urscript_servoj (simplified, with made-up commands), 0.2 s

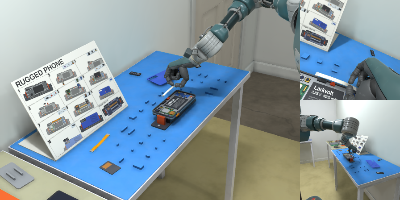R joints 74 78 -104 127 24 -64 113, 464 -288 74, 18 17 -97, 80 -60 4, 0, tips 17 36 106, 19 55 108, 6 44 66, -10 41 59, -21 41 54. Torso joints 702. Base. Camera 456 1052 799, 7 -86 -50, -100 -6 -3
servoj([1.3000, 1.3642, -1.8128, 2.2181, 0.4164, -1.1175, 1.9802])
rq_move(255)
set_thumb([0.017, 0.036, 0.106])
set_index([0.019, 0.055, 0.108])
set_middle([0.006, 0.044, 0.066])
set_ring([-0.010, 0.041, 0.059])
set_little([-0.021, 0.041, 0.054])
set_torso([0.702])
set_base([0.000, 0.000, 0.0000])

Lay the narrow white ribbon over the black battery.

servoj([1.2611, 1.3548, -1.8593, 2.2899, 0.3167, -1.1309, 2.0793])
set_thumb([0.017, 0.038, 0.105])
set_index([0.019, 0.052, 0.106])
set_middle([0.006, 0.044, 0.067])
set_little([-0.021, 0.040, 0.054])
